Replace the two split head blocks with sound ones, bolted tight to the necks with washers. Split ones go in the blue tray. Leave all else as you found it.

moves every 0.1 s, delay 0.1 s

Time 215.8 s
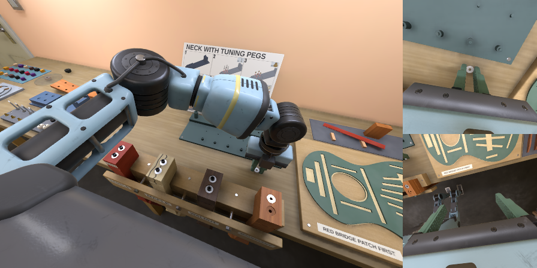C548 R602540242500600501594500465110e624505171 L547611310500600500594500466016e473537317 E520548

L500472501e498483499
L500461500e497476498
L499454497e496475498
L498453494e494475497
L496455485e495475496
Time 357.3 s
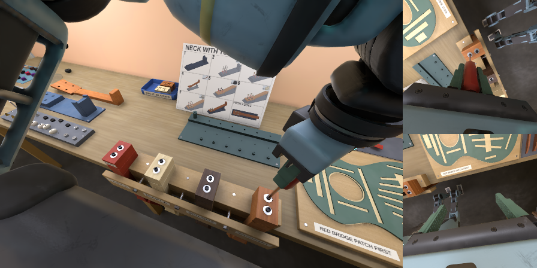C548 R602540242500600501594500465110e625506171 L538561279500600500407500463026e466495303 E520548

L501501501499553500500
L501501501500553500500
L501501500500554500500e504517508
L501501500500554500500
L501501500500554500500
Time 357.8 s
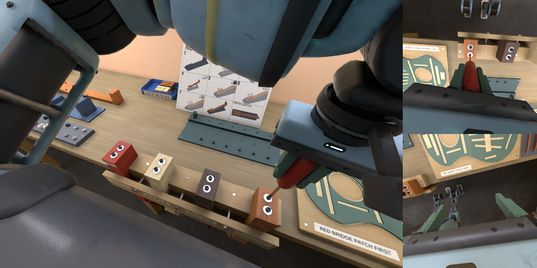C548 R602540242500600501594500465110e625506171 L539561279500600500419500558026e467505309 E520548

L500501501500554500500e503514506
L500501501500553500500
L500501500500554500500
L500501500501554500500e504514504
L500501501501553500500
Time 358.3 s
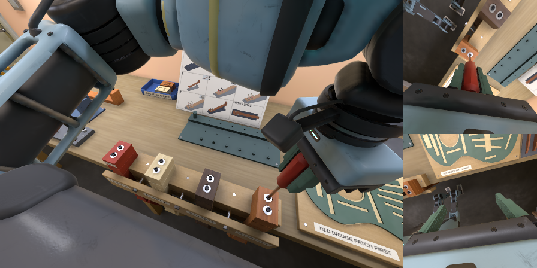C548 R602540242500600501594500465110e625506171 L539561278500600499506501600026e470514313 E520548

L500501501501553500500e503512503
L499501501501553500500
L499501501501554500500e503510502
L499501502501554500500
L499501502501553500500e502503500
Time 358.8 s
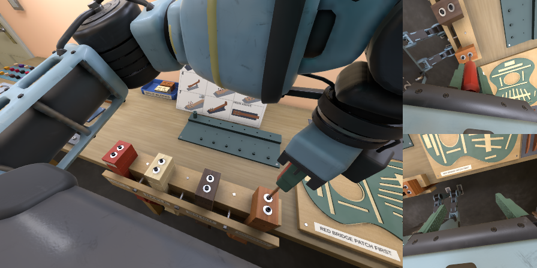C548 R602540242500600501594500465110e625506171 L539561278500600499587500549026e471520314 E520548

L499501502501553500500e499495499
L499501502501554500500
L499501502501554500500e501505501
L500501502501553500500e500497499
L500501503501554500500e498497500
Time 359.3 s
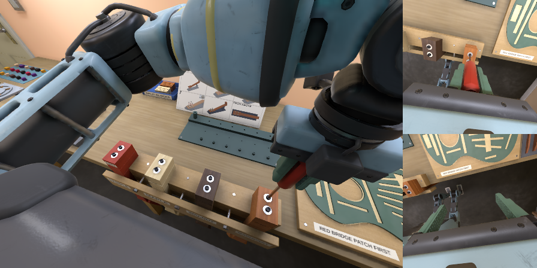C548 R602541242500600501594500465110e625506171 L538561278500600499588499453026e472523315 E520548

L500501503501554500500
L500501503501553499500
L500501503501549499500
L501498502
L501495502501499500500
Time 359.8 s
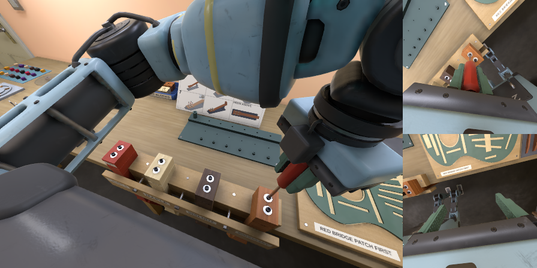C548 R602540242500600501594500465110e625506171 L538561278500600499510499400026e472526315 E520548

L501495501501473500500
L500498500502455499500
L500499499501447500500
L500499499500446500500
L501500499500446500500e496487498
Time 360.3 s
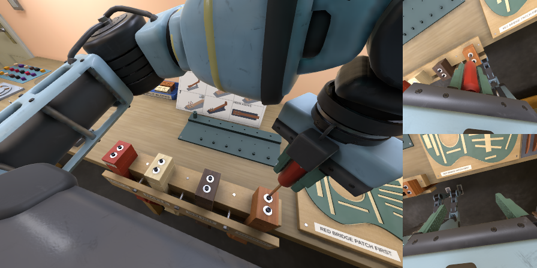C548 R602540242500600501594500465110e625506171 L538560278500600500557500418026e472523314 E520548

L501500499500446500500
L501499500501446500500
L501500500501446500500e497485496
L501500500500446499500
L501499500500447499500
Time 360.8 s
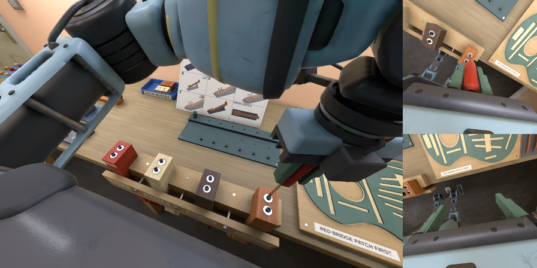C548 R602540242500600501594500465110e625506171 L539560278500600500600500505026e470516313 E520548

L501500500500447500500e498486495
L501500501500446500500
L500499501500446500500
L500499501500446500500e496483493
L500500501500447500500
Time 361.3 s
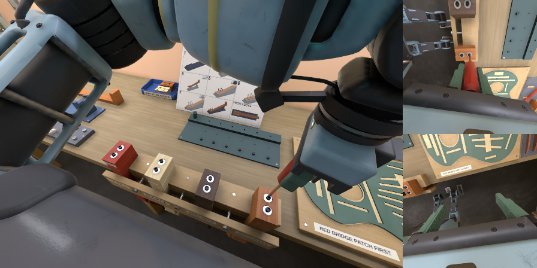C548 R602540242500600501594500465110e625506171 L539560279500600500549500587026e468510311 E520548

L500500500501447500500
L500499500501446500500e497483491
L500499501500447500500
L499499501500446500500e496482490
L499500501500446500500
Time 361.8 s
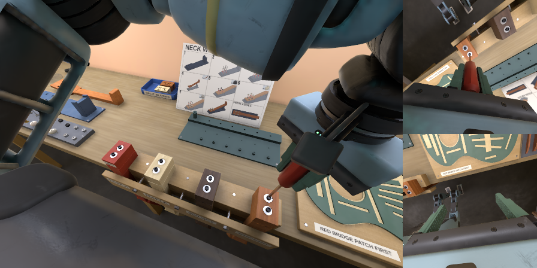C548 R602540242500600501594500465110e625506171 L539559279500600500454500589026e467500306 E520548

L499500500500446500500e497481487
L499500500500446500500
L499499500501446500500
L499500499501447500500e499481483
L499500500501447500500e499487488
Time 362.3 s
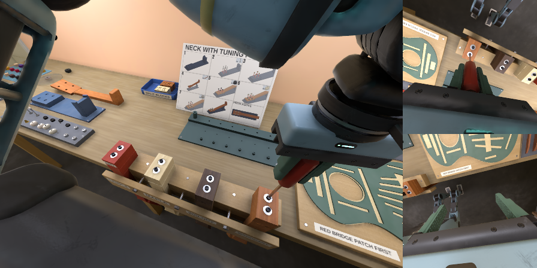C548 R602540242500600501594500465110e625506171 L539560279500600500400500508026e465491300 E520548

L499499500500450500500
L499501500500468500500e499498498
L500503500
L500504500500498500500e501507507
L500503500e501508508
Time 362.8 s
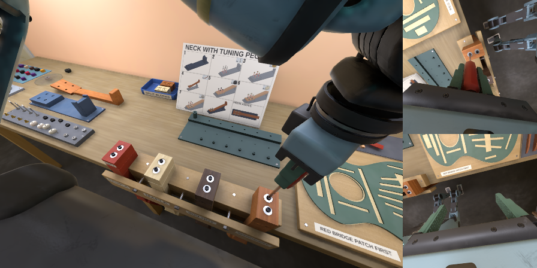C548 R602540242500600501594500465110e625506171 L538560279500600500418500443026e465487296 E520548

L500502500e500505505
hold
hold
L501501500500523500500e501518515
L501501501500546500500
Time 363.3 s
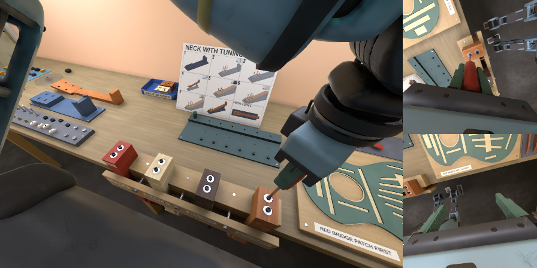C548 R602540242500600501594500465110e625506171 L538561279500600500418500443026e465489298 E520548

L501501502499554500500
L501501501499554500500
L501501501500555500500e503518511
L501501501500555500500
L501501501500555500500e504516508
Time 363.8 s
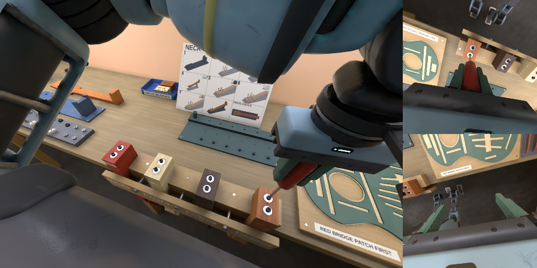C548 R602540242500600501594500465110e625506171 L539561279500600500405500532026e467501307 E520548

L501501501500555500500
L501501500500554500500e504515506
L500501500500552500500e502508503
L500501500500553500500
L500501500501555500500e503511504
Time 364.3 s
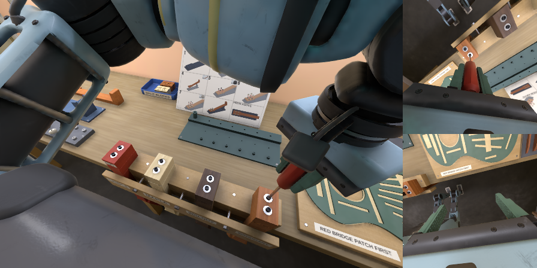C548 R602540242500600501594500465110e625506171 L539561278500600499477501597026e468509311 E520548

L500501500501554500500
L500501501500554500500
L499501501500555500500e504513503
L499501501501555500500
L499501501501555500500e503510502
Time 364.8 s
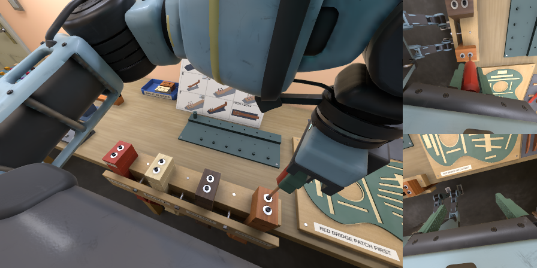C548 R602540242500600501594500465110e625506171 L539561278500600499571501570026e470517313 E520548

L499501501501554500500
L499501502501554500500
L499501502501555500500e502510502
L499501502501555500500
L499501502501554500500e501505501
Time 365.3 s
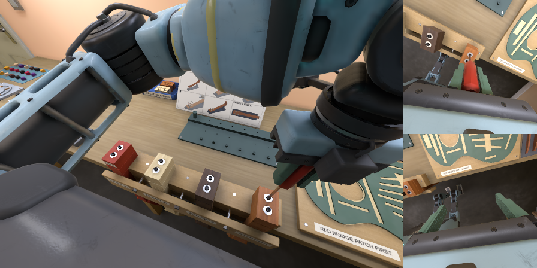C548 R602540242500600501594500465110e625506171 L538561278500600499597500476026e472523315 E520548

L500501503501554500500e501502500
L500501503501554500500e499499500
L500501503501553500500e497495500
L500501503501551499500
L500498502501531500500
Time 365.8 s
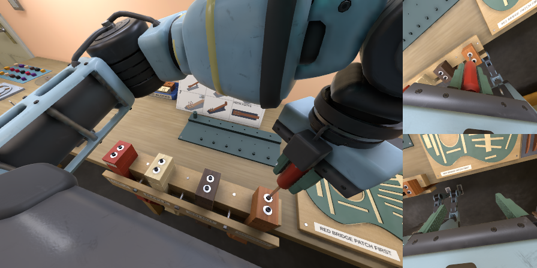C548 R602540242500600501594500465110e625506171 L538561278500600499531499405026e472525315 E520548

L501495502501504500500
L501495501502478500500
L500498500502458499500
L500499498500448500500
L500499499500446500500
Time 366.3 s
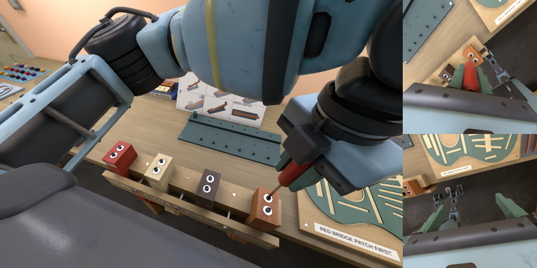C548 R602540242500600501594500465110e625506171 L538560278500600500536500407026e472523315 E520548

L501500499500447500500
L501500499500446500500e496485497
L501499500501446500500
L501499500501446500500
L501500500500447500500
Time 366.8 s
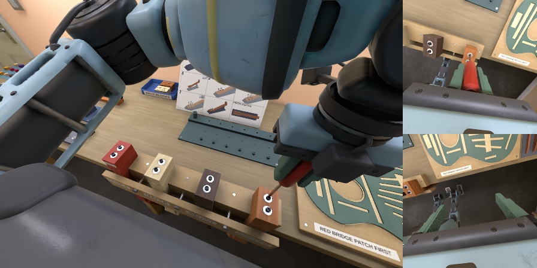C548 R602540242500600501594500465110e625506171 L539560278500600500598500481026e470517313 E520548

L501500500500446499500e495485496
L500500500501446500500
L500499500500447500500
L501499501500446500500e495485495
L501500501500446500500
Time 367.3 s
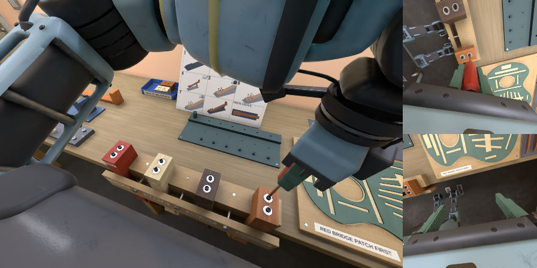C548 R602540242500600501594500465110e625506171 L539560278500600500569500572026e469510311 E520548

L500500501501446500500e496482492
L500500501501446500500
L500499501500446500500
L500499500500447500500e496483491
L499499501500446500500
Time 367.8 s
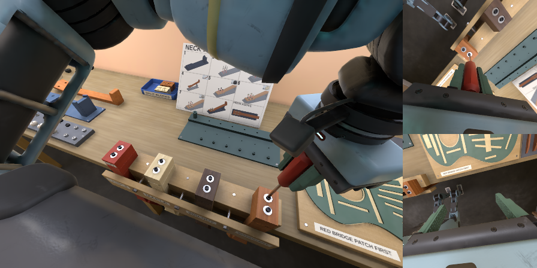C548 R602540242500600501594500465110e625506171 L539560279500600500476500597026e467502307 E520548

L499499500501446500500e496481488
L499500500501446500500
L499500500501446500500e497481486
L499500500500448499500
L499499500500449499500
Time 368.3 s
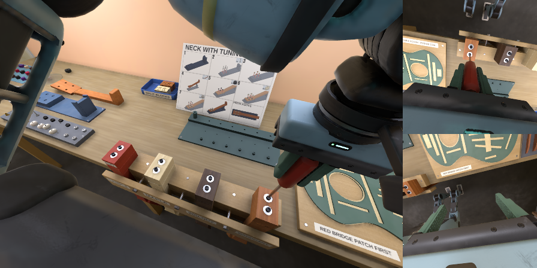C548 R602540242500600501594500465110e625506171 L539560279500600500405500531026e465492301 E520548

L499500500500449500500
L499500500500449500500e500494493
L500501499500462500500e500500499
L500502500500482500500e501504503
L500503500e502506506
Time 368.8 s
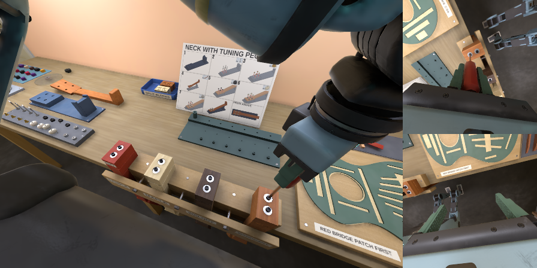C548 R602540242500600501594500465110e625506171 L538560279500600500416500446026e465487296 E520548

L499504500e501507507
Le501505505
hold
hold
L500501500500504500500
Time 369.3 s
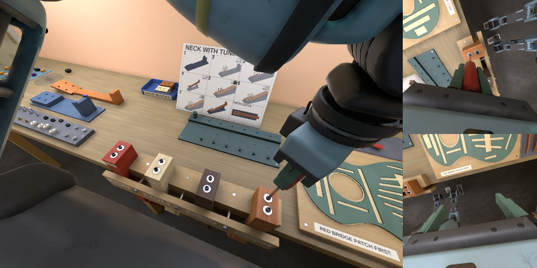C548 R602540242500600501594500465110e625506171 L538561279500600500418500443026e465490299 E520548

L501501501500523500500e502519515
L501501501500543500500
L501501501500552500500
L501501501500555500500
L501501501500556500500e504518510
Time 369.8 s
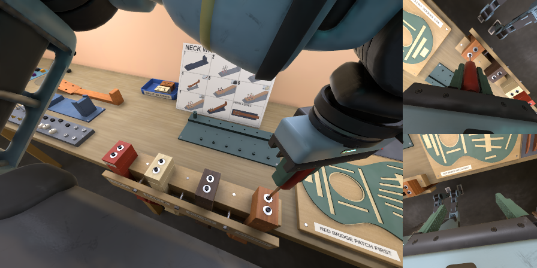C548 R602540242500600501594500465110e625506171 L538561279500600500400500492026e466498305 E520548

L501501501500555500500
L501501501500555500500
L501501501500555500500e505516507
L501501500500554500500
L501501500500553500500e502508503
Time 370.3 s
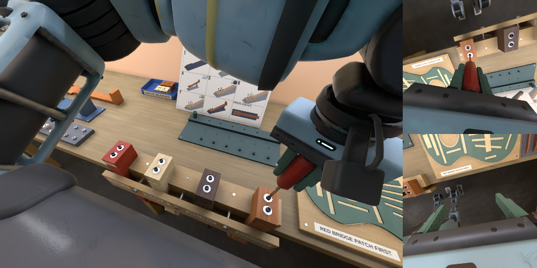C548 R602540242500600501594500465110e625506171 L539561279500600499441501581026e468508310 E520548

L500501500500553500500
L500501500501554500500e503510503
L500501500501555500500
L500501501500555500500e503513504
L500501501500554500500
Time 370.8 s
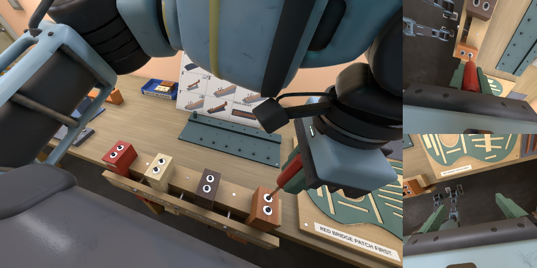C548 R602540242500600501594500465110e625506171 L539561278500600500538500593026e470514312 E520548

L499501501501555500500
L499501501501554500500e502511503
L499501501501555500500
L499501501501555500500
L499501502501555500500e502510502
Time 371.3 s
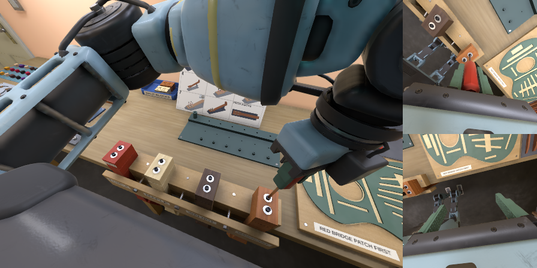C548 R602540242500600501594500465110e625506171 L539562278500600499599500517026e471521314 E520548

L499501502500555500500
L499501502500555500500e500506502
L500501502501554500500e500502500
L500501502501555500500e498498501
L500501503501553500500e498494499
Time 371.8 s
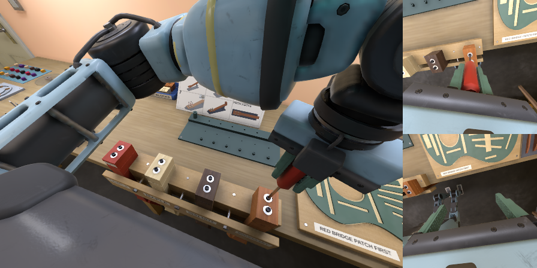C548 R602540242500600501594500465110e625506171 L538561278500600499565499424026e472526315 E520548

L500501503500551500500
L500498502501531500500
L500495502501504499500
L500495501501477499500
L500498500501457500500
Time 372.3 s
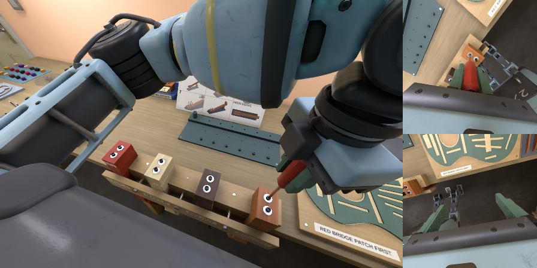C548 R602540242500600501594500465110e625506171 L538561278500600499506499400026e472525315 E520548

L500500499501449500500
L501499499501447500500
L501499499500446500500
L501500499500446500500e497486497
L501500499500447500500
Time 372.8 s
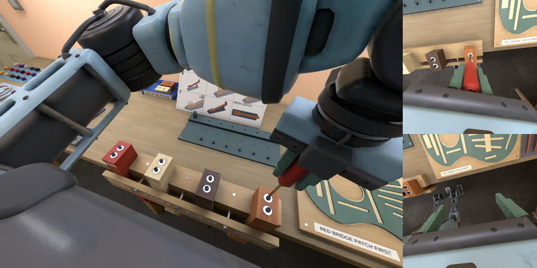C548 R602540242500600501594500465110e625506171 L538560278500600500583500444026e471521314 E520548

L501499500500446500500
L501500500500446500500e496488497
L501500500501446500500
L500499500501447500500e496484495
L501499500501447499500
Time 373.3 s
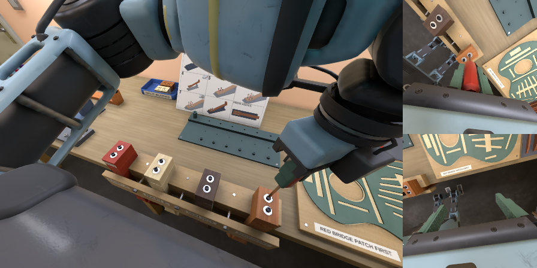C548 R602540242500600501594500465110e625506171 L539560278500600500592500540026e470514312 E520548

L501500501500446500500e496484494
L500500501500446500500
L500499501500446500500
L500499500500447500500e496484493
L500499501500447500500
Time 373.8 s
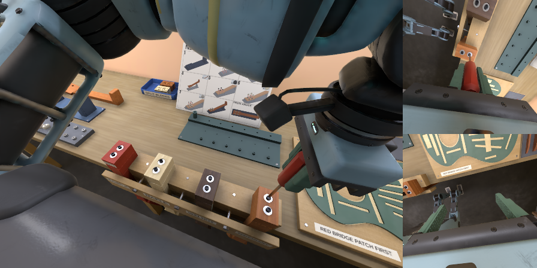C548 R602540242500600501594500465110e625506171 L539560278500600500516500599026e468506309 E520548

L500499501501446500500e497482490
L499500501501446500500
L499500500501447500500e496482489
L499500500500447500500
L499499500500446500500e497481486
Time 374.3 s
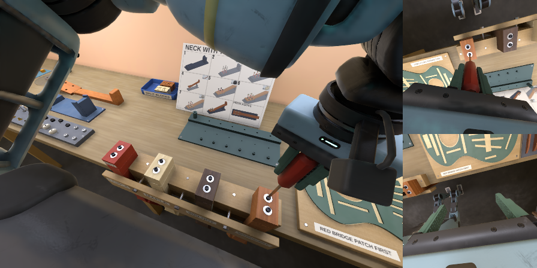C548 R602540242500600501594500465110e625506171 L539560279500600500425500566026e466496304 E520548

L499500500500446500500
L499500500501447500500
L499500500501447500500e499489490
L499499500501449500500e499494495
L500501500500464500500
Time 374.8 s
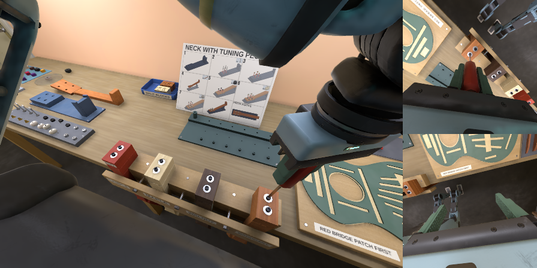C548 R602540242500600501594500465110e625506171 L538560279500600500404500472026e465488297 E520548

L500503500500484500500e500503503
L500504500e500508507
L500503500e500508508
Le500505505
L500501500
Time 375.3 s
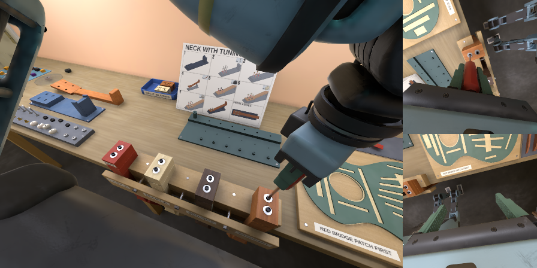C548 R602540242500600501594500465110e625506171 L538561279500600500418500443026e465490299 E520548

hold
hold
L500501501500522500500e501517514
L501501501500544500500
L501501502499552500500
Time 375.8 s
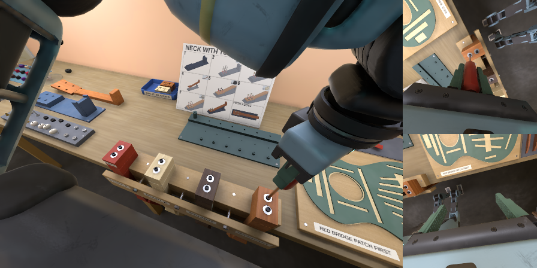C548 R602540242500600501594500465110e625506171 L538562279500600500407500462026e465493302 E520548

L501501501499552500500
L501501501500552500500e502517510
L501501501500553500500
L501501501500554500500e503516508
L501501500500553500500
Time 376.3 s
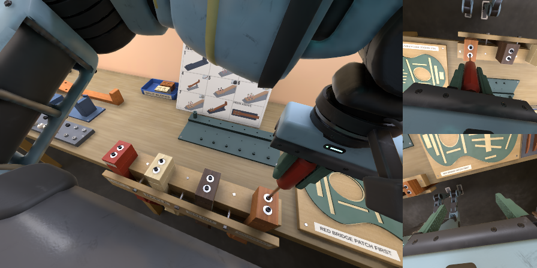C548 R602540242500600501594500465110e625506171 L539561279500600500417500556026e467504309 E520548

L501501500500553500500e503514506
L501501500500553500500e502508503
L500501500500552500500
L500501500500552500500e502511504
L500501500500553500500
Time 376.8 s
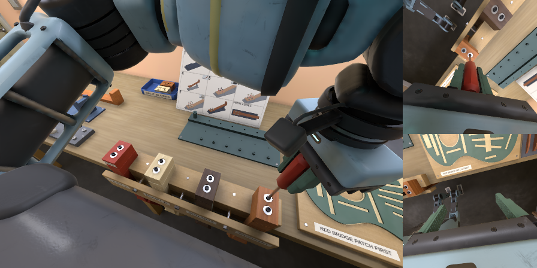C548 R602540242500600501594500465110e625506171 L539561278500600499501501600026e469511311 E520548

L500501500500553500500
L500501500500553499500e502512504
L499501501500552499500
L499501501501552500500
L500501501501553500500e504512502
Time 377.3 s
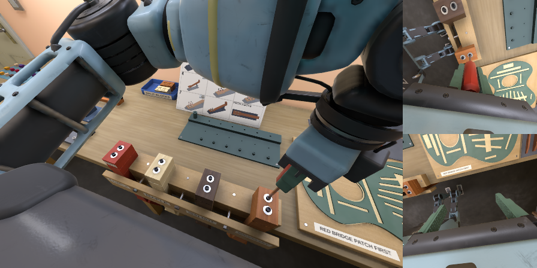C548 R602540242500600501594500465110e625506171 L539562278500600499584500554026e471518314 E520548

L500501501501553500500
L499501501501552500500e500503501
L499501501500553500500e498497500
L499501502500554500500e497492499
L500501502500554500500
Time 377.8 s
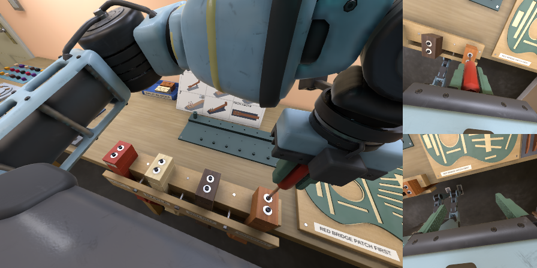C548 R602540242500600501594500465110e625506171 L538561278500600499592500461026e471522314 E520548

L500501501500551500500e501505501
L499501500500533501500
hold
hold
hold
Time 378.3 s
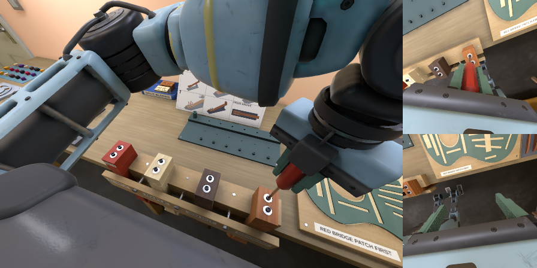C548 R602540242500600501594500465110e625506171 L538561278501600500557499418026e471522315 E520548

L499495500500496501500e497489498
L499491500500490501500e496479495
L499490499500486501500e497481495
L499495498501484500500
L500499499500484500500
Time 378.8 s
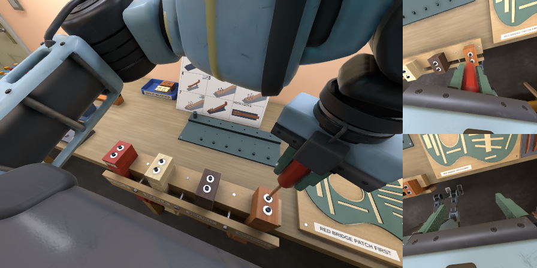C548 R602540242500600501594500465110e625506171 L538559278500600500569500427026e470517313 E520548

L500499500500483500500
L500500499500477500500
L500500498500471500500e498491497
L500499498500468500500
L500499498500468500500
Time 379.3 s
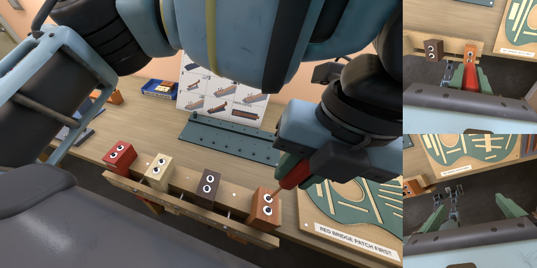C548 R602540242500600501594500465110e625506171 L538559277500600500593500463026e469513312 E520548

L500500499501468500500e498489496
L500500499501468500500
L500499498500468500500
L500499498500468500500
L500500499500467500500
